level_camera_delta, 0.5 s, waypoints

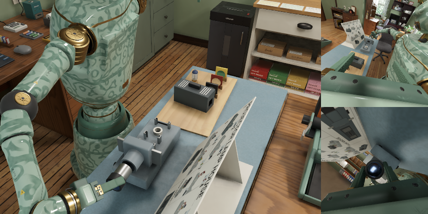R -133 655 500, 70 29 65, -57 77 28, 48. L 95 380 1220, -35 30 -89, -93 -3 36, 110. Base. Camera 737, -1 62 79, 100 1 0

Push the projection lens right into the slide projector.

R509500516500500500490 L500500500 B500500500
